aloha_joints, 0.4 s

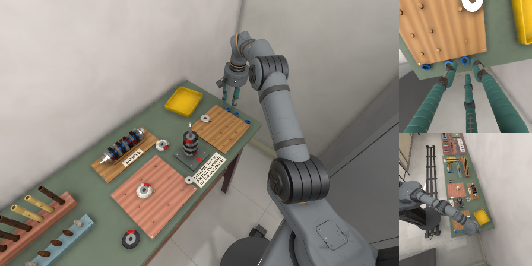R joints 27 14 64 46 -24 83 -5, 579 -403 32, 0 0 -100, 87 50 0, 41. Torso joints 761. Base. Camera 252 240 726, 37 -47 -80, -77 -64 2
[0.468, 0.250, 1.113, 0.810, -0.420, 1.446, -0.082, 0.32, 0.761, 0.000, 0.000, 0.000]

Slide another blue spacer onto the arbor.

[0.461, 0.259, 1.121, 0.818, -0.412, 1.423, -0.072, 0.32, 0.761, 0.000, 0.000, 0.000]
